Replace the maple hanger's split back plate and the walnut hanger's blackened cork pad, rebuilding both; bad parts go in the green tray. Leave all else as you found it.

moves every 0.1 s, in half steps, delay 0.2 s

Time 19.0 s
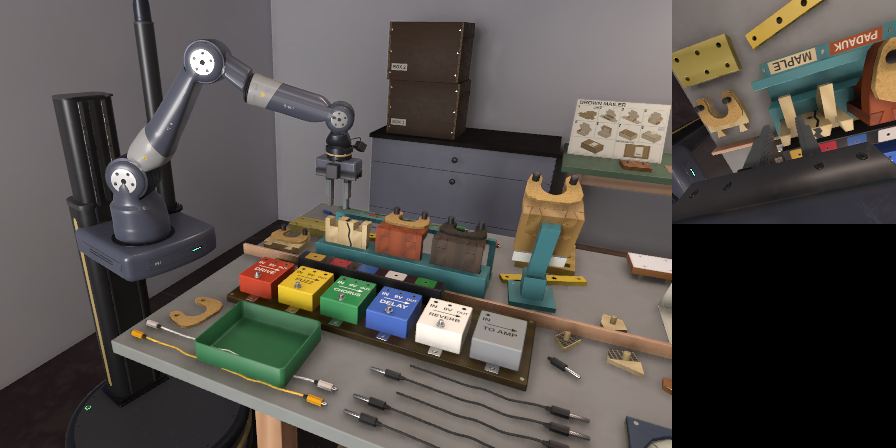C523 R504608534500600500590500456034e425519540

hold
R496500499
hold
hold
hold
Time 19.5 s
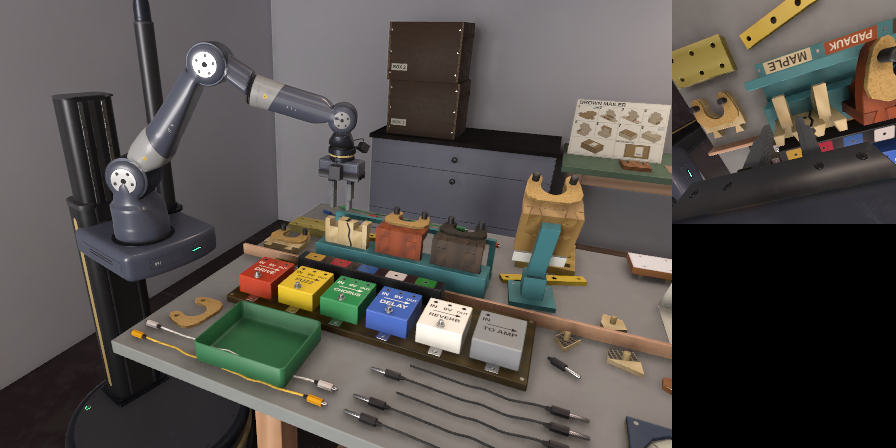C523 R505608534500600500590500456034e425519539

hold
R497506499
R497518499
R497534499
R498544501
R498546501500498500500
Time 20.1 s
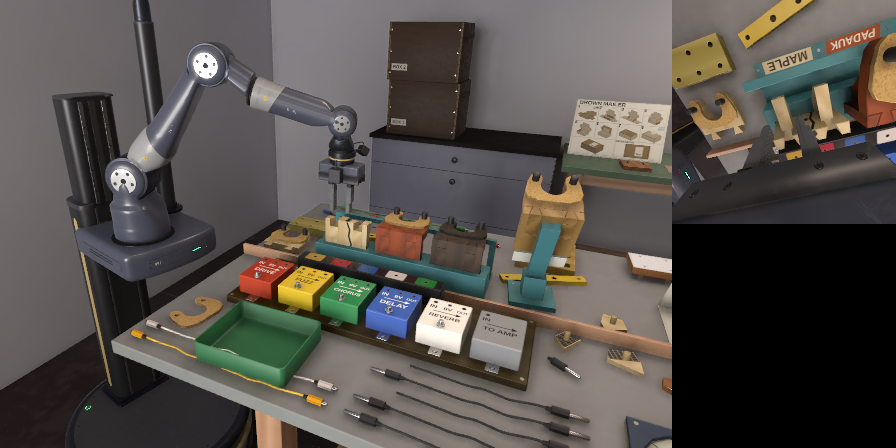C523 R505612534500600500590500457034e426520539

R497544499
R497532499
R497518499
hold
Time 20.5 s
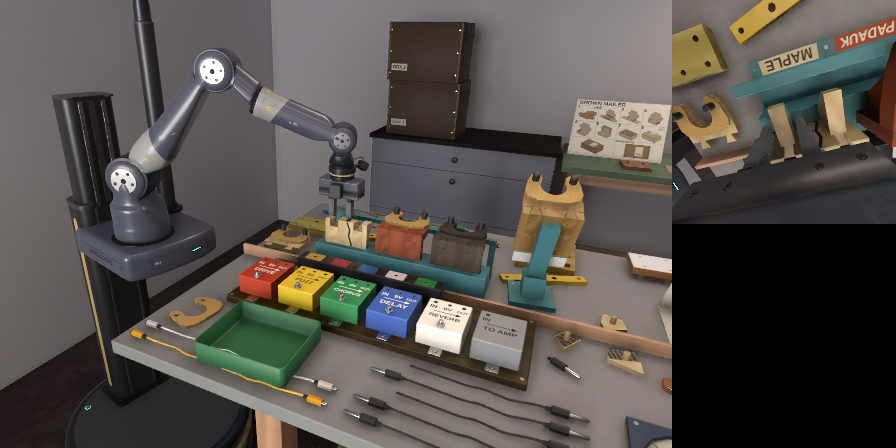C523 R505622534500600500590500457034e430523539

R497500499
R497498499500500500476
hold
hold
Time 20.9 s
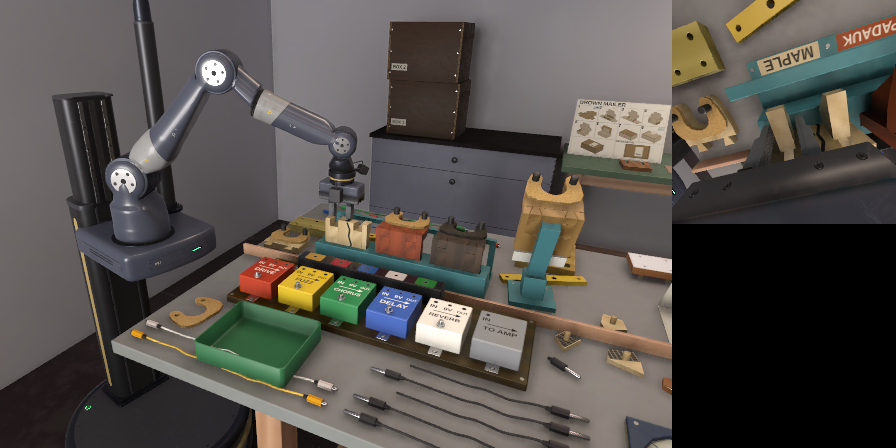C523 R505623534500600500590500457031e430524539

hold
hold
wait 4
R496494501
R496482501
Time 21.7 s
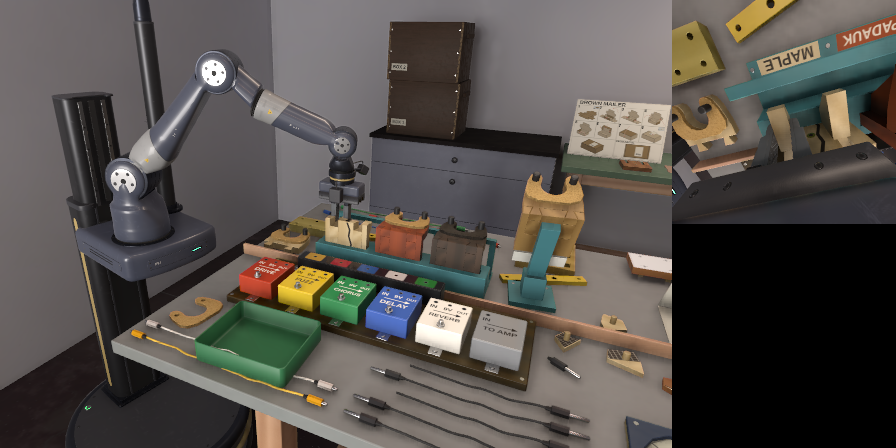C523 R505623534500600500590500457019e430524539

R497468499
R497456499
R497446499
R498440501
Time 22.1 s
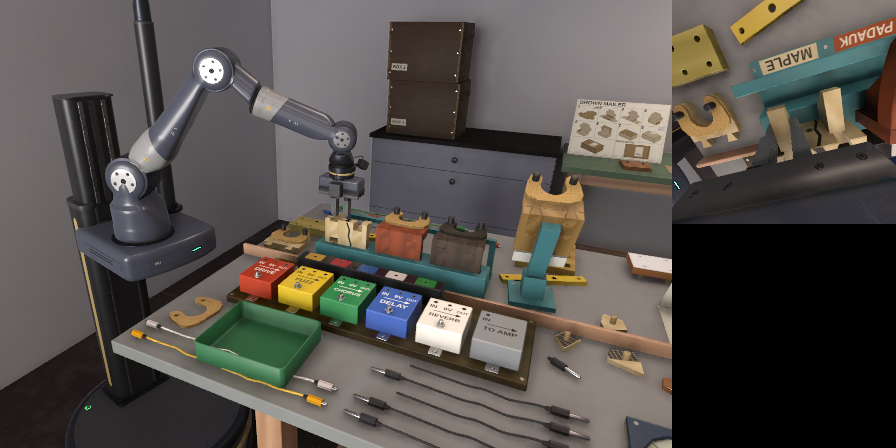C523 R505617534500600500590500457019e428522539

R498444501
R498456501
R497472499
R497484499
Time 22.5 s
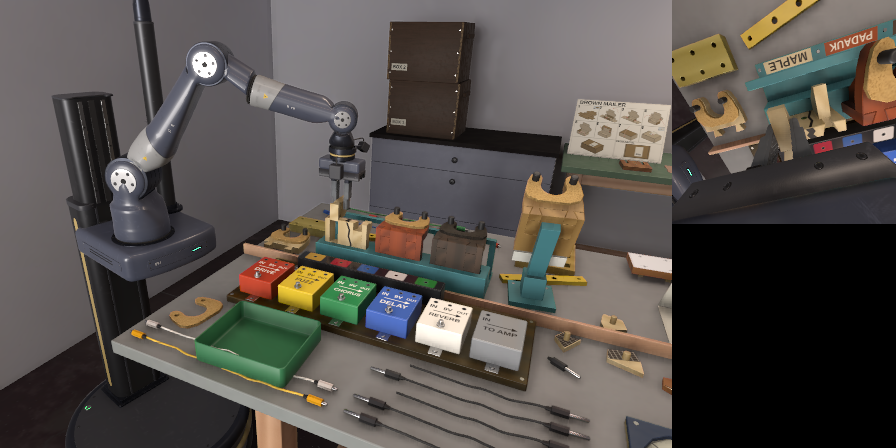C523 R505606534500600500590500457019e425519539

hold
hold
hold
R497494509
R498490524
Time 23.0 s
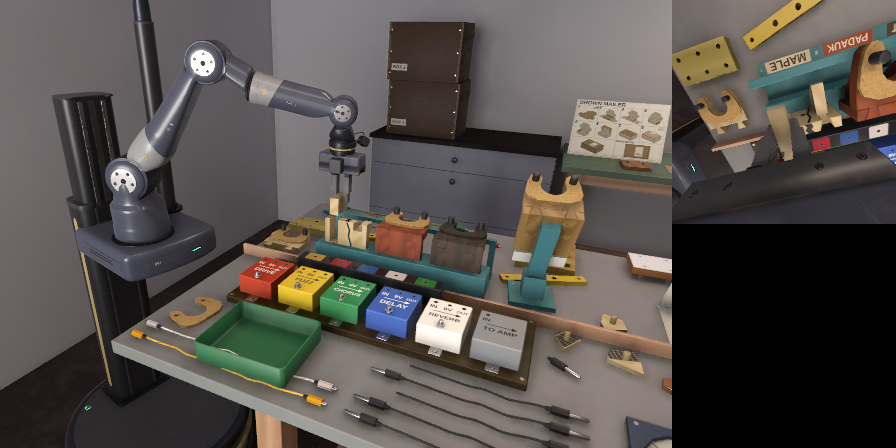C523 R505604534500600500590500457019e424518540

R497490547
R495496571
R494502589
R495510597
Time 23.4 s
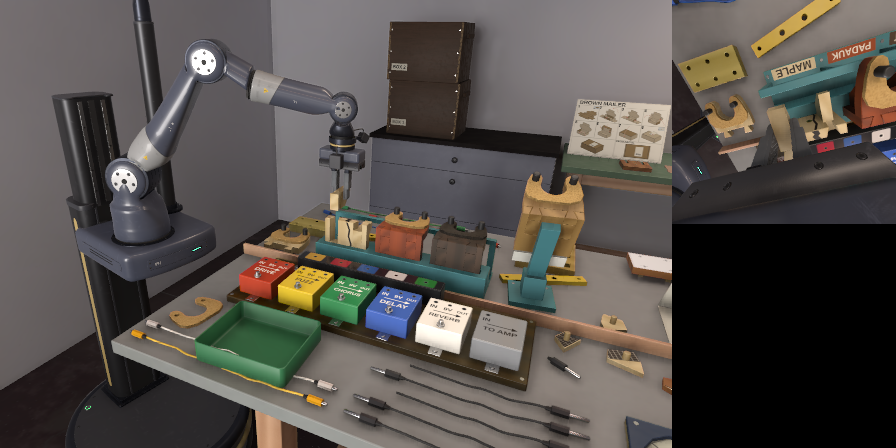C523 R504603544500600500590500457019e423518544

R495516597
R495520597
R495530590
R496542588
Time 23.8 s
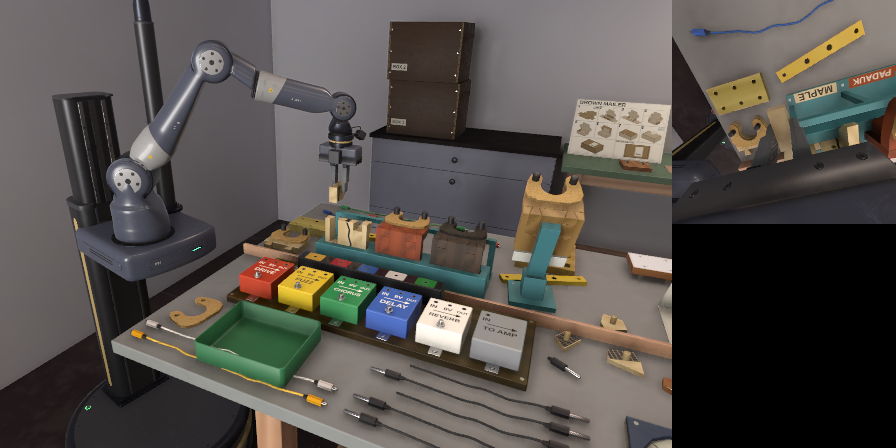C523 R504605563500600500590500457019e424519551

R496552583500502500500
R495558580
R496560575
R497562573
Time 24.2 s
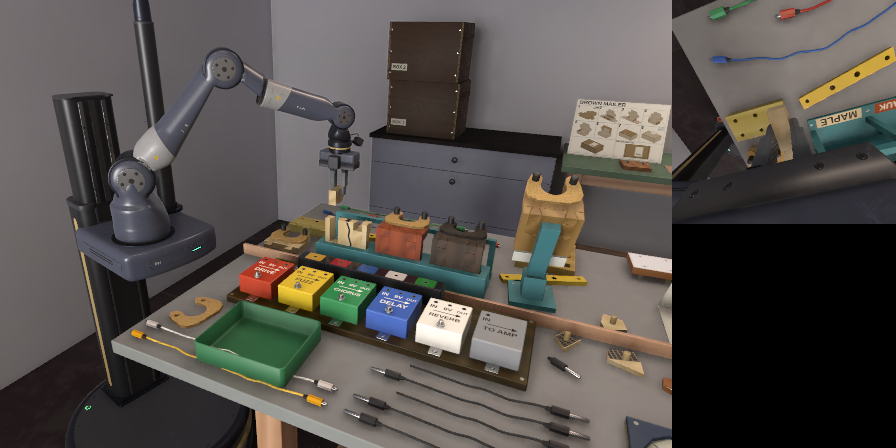C523 R503617584500600500590500456019e429525562

R496566556
R496568539
R498558520
R497544505
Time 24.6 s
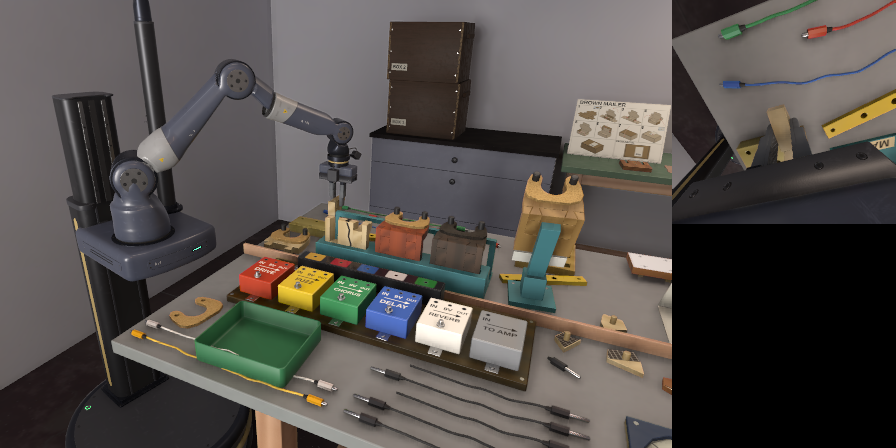C523 R503632597500600500590500457019e434533570

R497530499
R497518499
hold
hold
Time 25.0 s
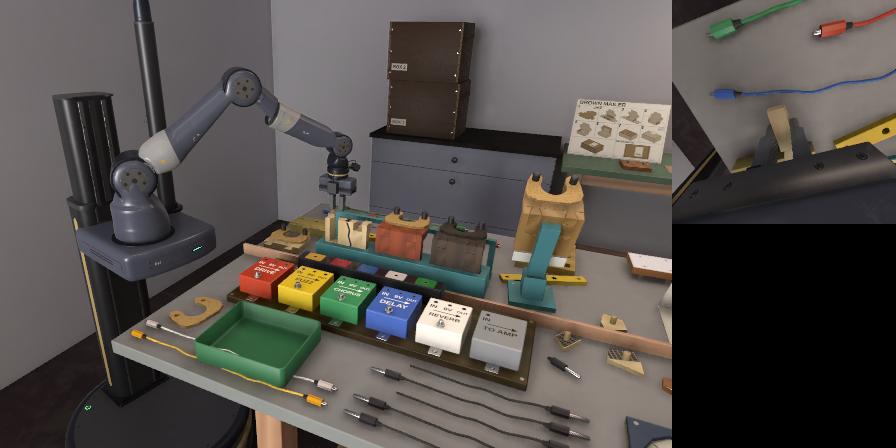C523 R503640598500600500590500457019e436536571

hold
R497500499500500500510
hold
hold
hold
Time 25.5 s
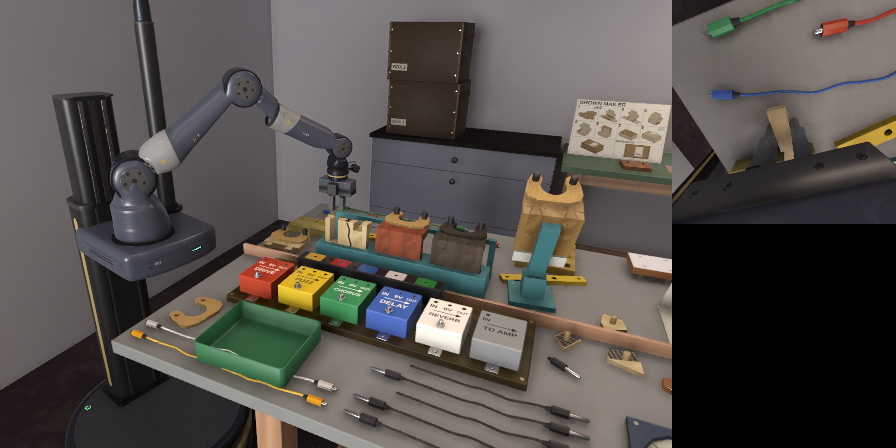C523 R503640598500600500590500457025e436536571

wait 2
R500486500
R499470498
R500452494
R501442485500500500505
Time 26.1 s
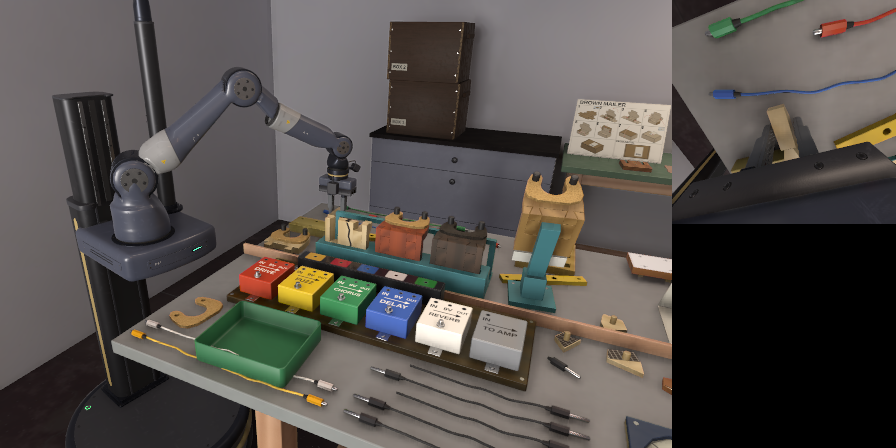C523 R503637598500600500590500457029e435535571

R508444461
R514454434
R518458416
R518460410
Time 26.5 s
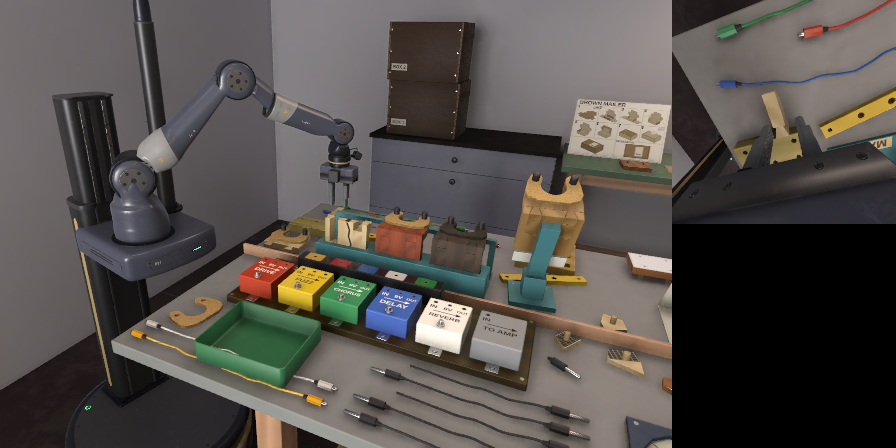C523 R505626590500600500590500457034e432530565

R519460407
R519458407
R519460407
R521462404
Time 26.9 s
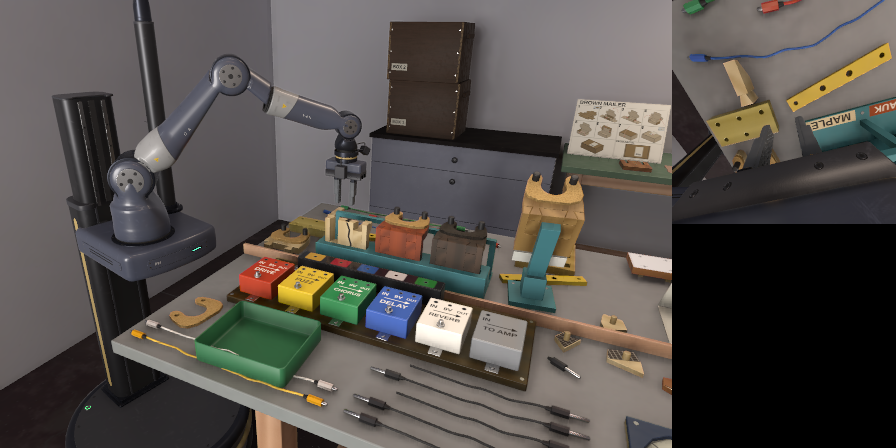C523 R509617570500600500590500456034e432526555

R521470404
R520476403
R520482403
R521486404
